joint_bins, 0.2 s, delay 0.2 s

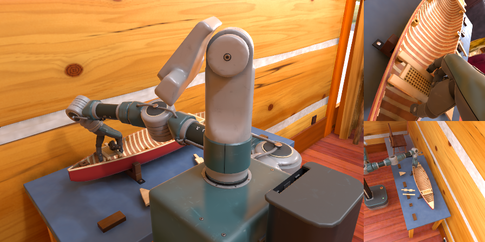R joints 95 -3 -113 23 -92 104 -71, 689 -98 112, -14 13 -98, -1 -99 -13, 44, tips 15 6 124, 15 86 125, 6 43 72, -10 41 62, -21 40 56. Torso joints 666. Base. Camera -201 312 650, 70 -60 -40, -66 -75 -3

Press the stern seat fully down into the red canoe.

133 123 130 119 129 128 124 101 128 132 128 128 125 128 128 128 128 128 129 130 128 128 128 128 128 128 128
